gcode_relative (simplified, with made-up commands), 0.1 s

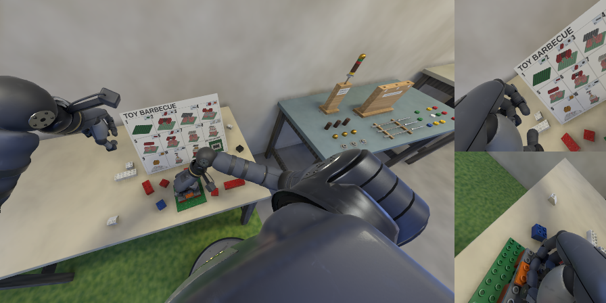R 406 -57 35, 1 2 -100, 25 97 2, 0, tips 19 41 100, 20 55 101, 6 45 62, -10 42 56, -22 42 51. L 519 41 340, 0 0 -100, -97 26 0, 12, tips 18 -28 106, 17 -66 108, 6 -44 74, -10 -40 66, -22 -39 59. Base. Head -37 53. Camera 106 -43 663, 48 -36 -80, -60 -80 0

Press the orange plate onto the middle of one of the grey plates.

T1 M100 (thumb) -0.4 -0.8 1.5
T1 M100 (middle) 0.0 0.0 1.1
T2 G91 G1 X0.0 Y0.0 Z0.0 A0.0 B0.0 C0.0 S12.0
